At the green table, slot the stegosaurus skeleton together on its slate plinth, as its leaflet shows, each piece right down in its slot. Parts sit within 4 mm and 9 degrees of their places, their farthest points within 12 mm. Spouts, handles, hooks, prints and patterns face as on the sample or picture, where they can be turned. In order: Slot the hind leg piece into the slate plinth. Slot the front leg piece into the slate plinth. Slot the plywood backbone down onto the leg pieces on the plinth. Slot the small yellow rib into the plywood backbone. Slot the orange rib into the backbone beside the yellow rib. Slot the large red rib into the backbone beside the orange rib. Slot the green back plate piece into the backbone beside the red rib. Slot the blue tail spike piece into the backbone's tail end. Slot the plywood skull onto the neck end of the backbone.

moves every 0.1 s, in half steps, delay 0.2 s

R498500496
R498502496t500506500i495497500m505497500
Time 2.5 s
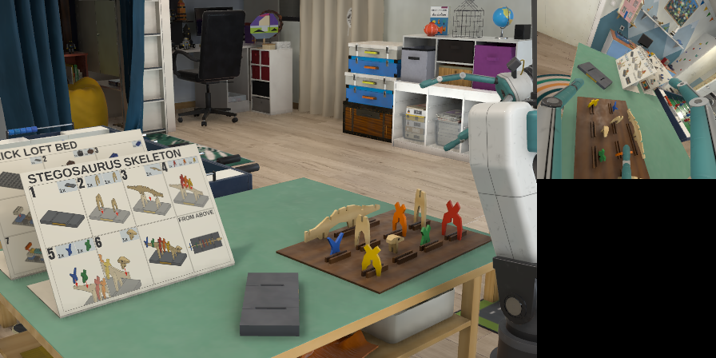C515 R602570622410542491485490598175t500404700i583548700m417548700e705616627

R498504496t500512500i490494500m510494500
R497504498t500512500i490494500m510494500
Rt500511500i491495500m509495500
R495500497t500511500i490495500m510495500
Rt500511500i491495500m509495500
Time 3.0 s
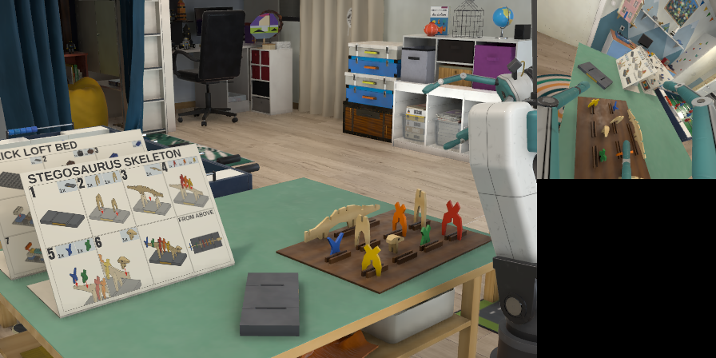C515 R602570622410542491485490598151t500419700i571541700m429541700e705618626

Rt500511500i491495500m509495500
Rt500511500i491494500m509494500
Rt500511500i491494500m509494500
Rt500511500i490494500m510494500
R495498497t500511500i490495500m510495500
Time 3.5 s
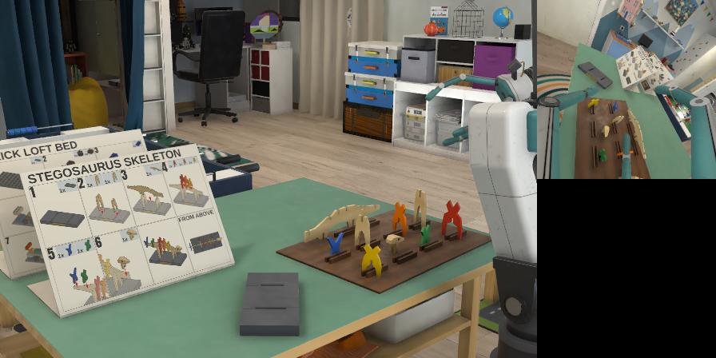C515 R602570622410542491485490598118t500436700i557533700m443533700e705618626

R493498495t500511500i490495500m510495500
Rt500512500i490494500m510494500
Rt500512500i490494500m510494500
Rt500512500i490494500m510494500
Rt500512500i489494500m511494500
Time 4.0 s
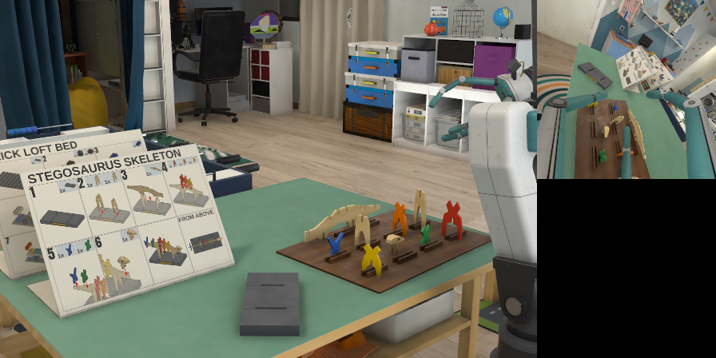C515 R601570622410542491485490598077t500457700i539523700m461523700e705617626

Rt500513500i489494500m511494500
Rt500513500i489494500m511494500
Rt500506500i489494500m511494500
Rt500506500i495497500m505497500
Ri495497500m505497500
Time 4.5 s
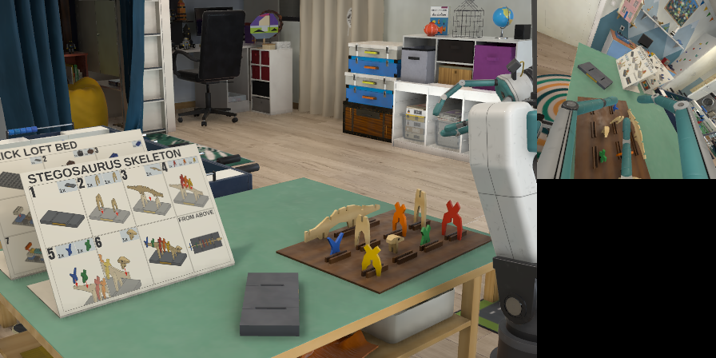C515 R601570622410542491485490598037t500477700i522513700m478513700e705617626

R495500497t500508498i493495498m507495498e492524470
Rt500501500i498498500m502498500e492524463
Rt500498500e490524456
Re489524453
Rt500499500i501501500m499501500e488522447
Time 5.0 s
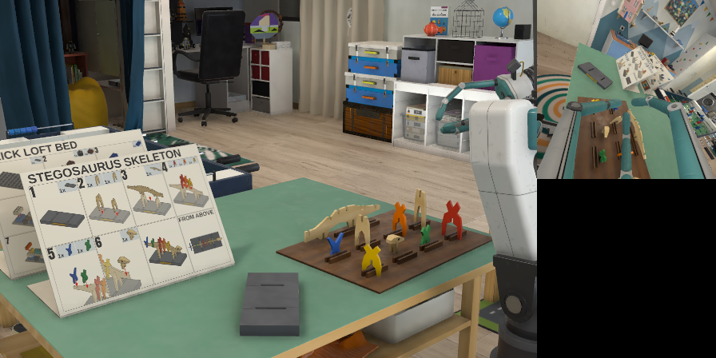C515 R601570622410542491485490598024t500482699i516509699m484509699e704618625

R497500498e489520443
Re488518437
Re489516433
Re491512430
Re492506425
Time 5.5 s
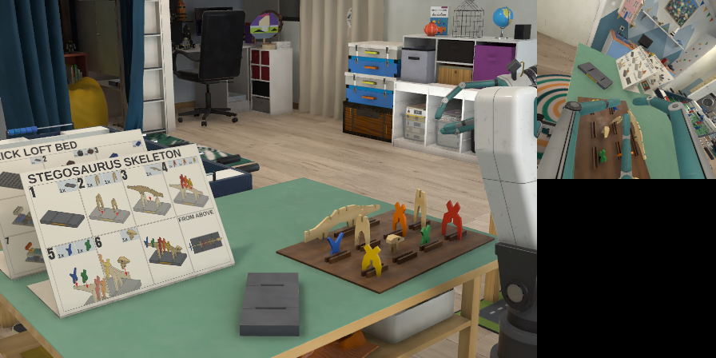C515 R601570622410542490485490598028t500480699i518510700m482510700e702618619

R497502498e492502421
Re493498417
Re494494415
Re496488416
Re498484417
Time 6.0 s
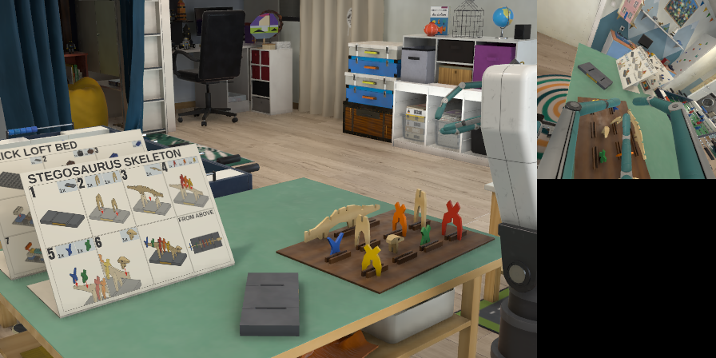C515 R601570622410542490485490598028t500480699i518510700m482510700e700617604

Re499480418
Re500476421
Re501472422
Re502468425
Re503464426
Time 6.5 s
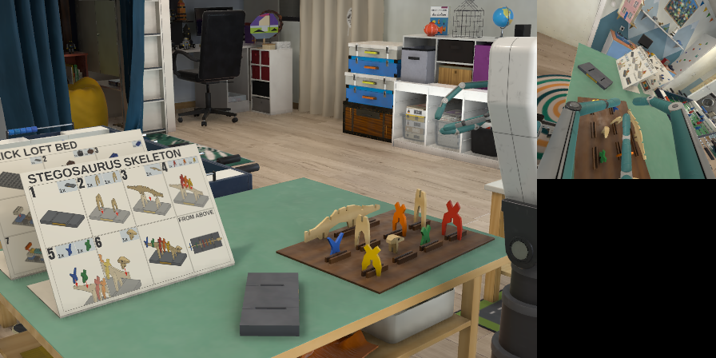C515 R601571622410542490485490598028t500480699i518510700m482510700e698614593

Re502462428
Re503458431
Re503456434
R498500496e504454436
Re506452440
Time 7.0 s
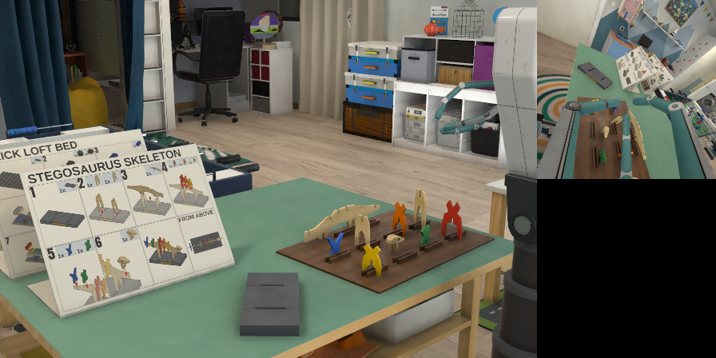C515 R601570622410542491485490598028t500480699i518510700m482510700e697605577

Re505450445
Re506450447
Re503448451
Re504446453
Re504444456
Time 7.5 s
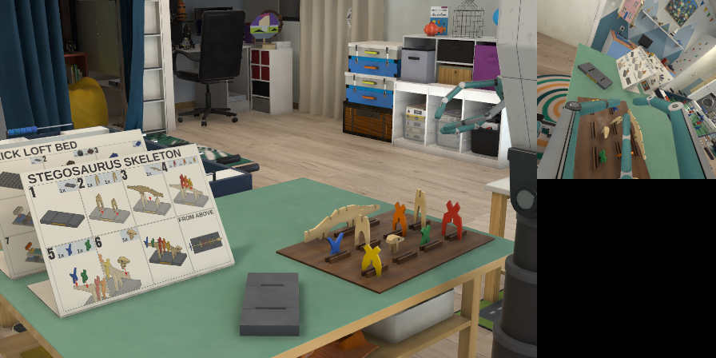C515 R601570622410542491485490598028t500480699i518510700m482510700e696598568

Re505446462
Re506452467
hold
R513500506499500502500
hold
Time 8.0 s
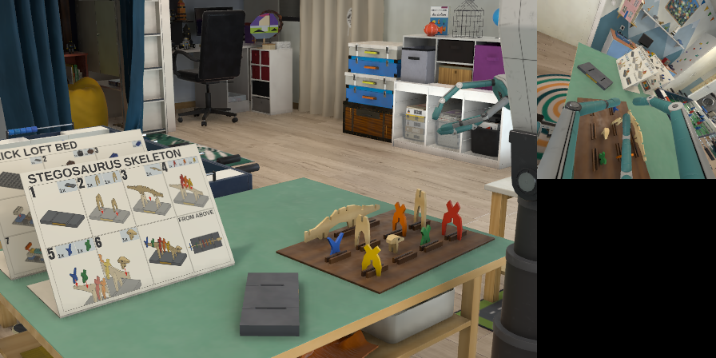C515 R600570621410543491485490598028t500480699i518510700m482510700e695591561

R509502504
hold
R498506496
R498514496e508510499
R498522496e509518501
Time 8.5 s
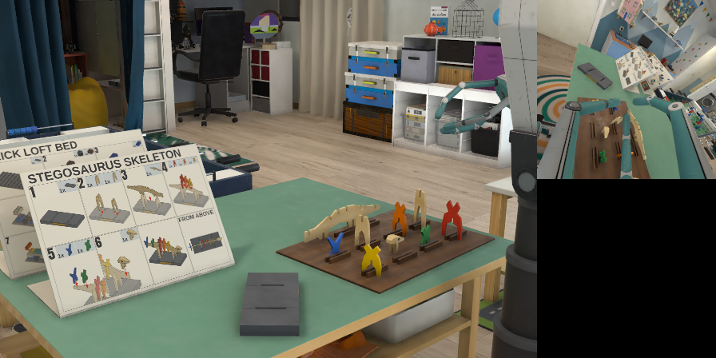C515 R601570622410542491485490598028t500480699i518510700m482510700e696591561

R498522496e508520503
hold
hold
hold
hold
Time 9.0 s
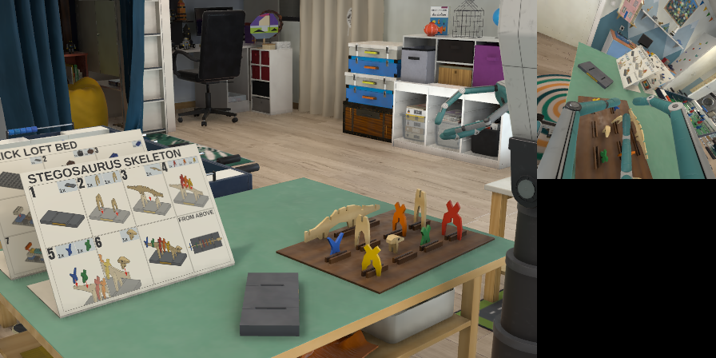C515 R601573622410542491485490598028t500480699i518510700m482510700e695594560

R500500497 B500501500
B496508500
B490520500
B482535500
B477546501
B473553502
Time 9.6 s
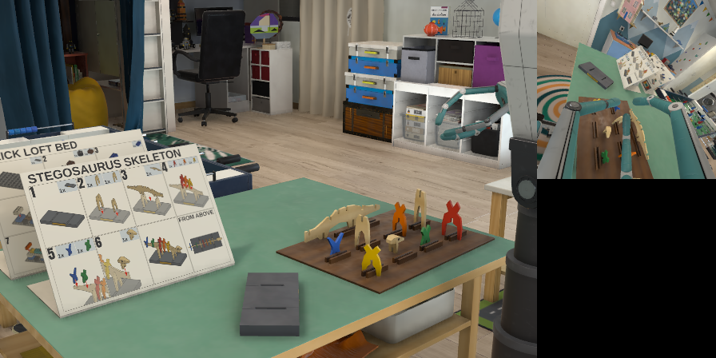C515 R601574620409541490485491598028t500480699i518510700m482510700e694594557

B473556503
B476549500
B481537500
B487523500
B494508499
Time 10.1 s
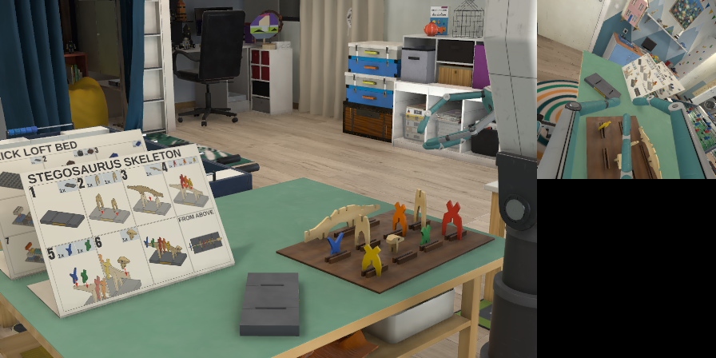C515 R582573590410542491485489598028t500480699i518510700m482510700e677594530

hold
hold
hold
hold
hold
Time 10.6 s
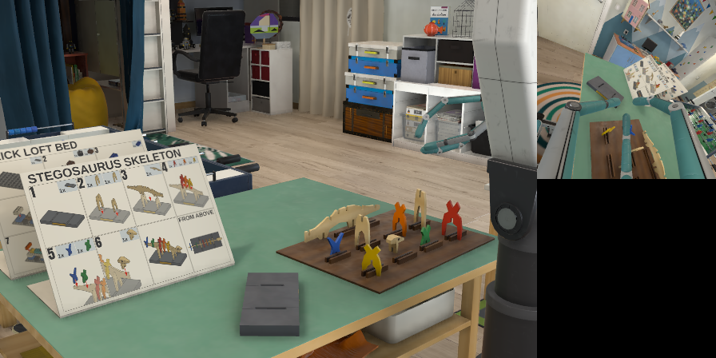C515 R585573589410542490485491598028t500480699i518510700m482510700e678593528

hold
hold
hold
hold
hold
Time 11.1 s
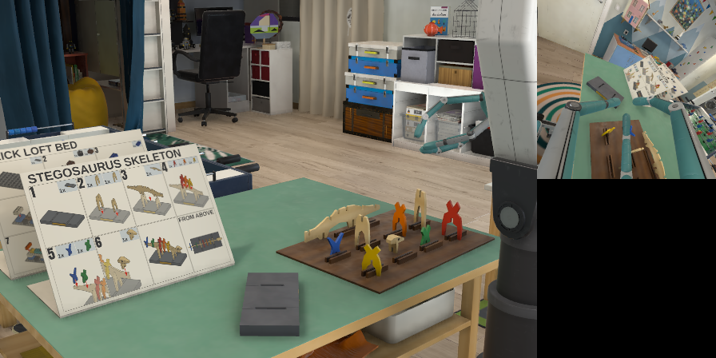C515 R583573587410542490485490598028t500480699i518510700m482510700e677594527

R497496500e530482499 B500500500
R496482499e565452505
R496464499e595418511
R496450499e600398515
R496444502e590392515
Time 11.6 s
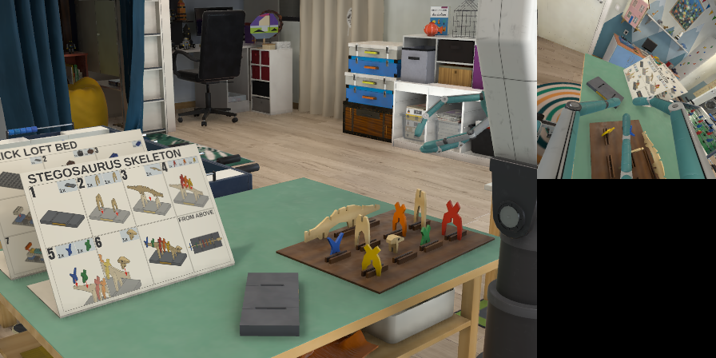C515 R583571587410542490485490598028t500480699i518510700m482510700e684588529

R503498500
hold
R508500503
R500502500500500500500
hold
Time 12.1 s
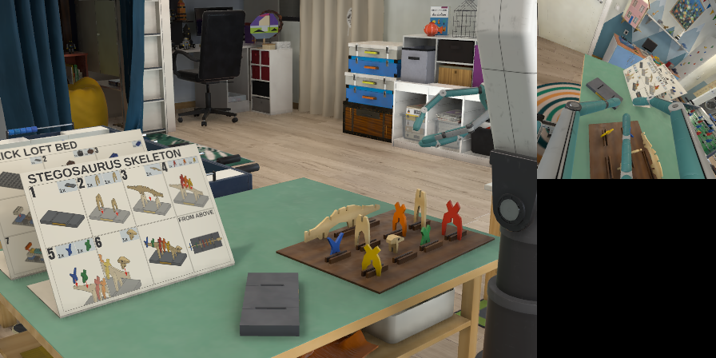C515 R582569587410542490485490598028t500480699i518510700m482510700e686586530

R497508500
R497516500e507508493
R497524500e507516493
R496524499e508520496
Re508512496
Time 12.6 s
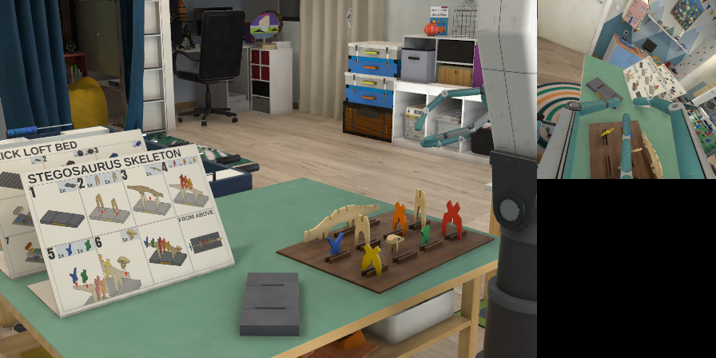C515 R583570587410542491485490598028t500480699i518510700m482510700e686586529

hold
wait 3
R496500502
R493496503499500502500
R491488506498502506500e513494495
R487482511497504510500e516490494
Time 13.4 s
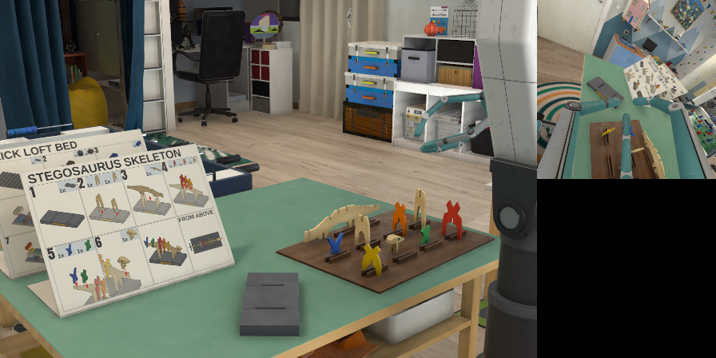C515 R583572587410542491485490598028t500480699i518510700m482510700e686589530

R487474515495506514500e521488498
R484466518493506517500e522488501
R483458524489508522500e525486503
R482452532487510525500e527484504
R485444538485512528500e528482505
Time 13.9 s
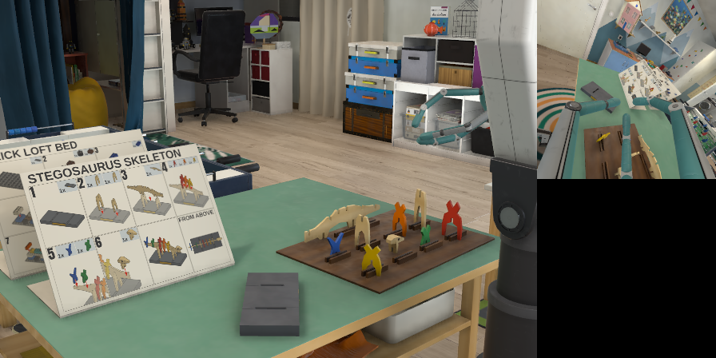C515 R581567589407535492488492599028t500480699i518510700m482510700e688588531

R486440547481516530500e530480507
R489436556478518534500e533478509
R494434567474522536500e535476510
R499436580469524537500e536474511
R506440595464528536500e535474513
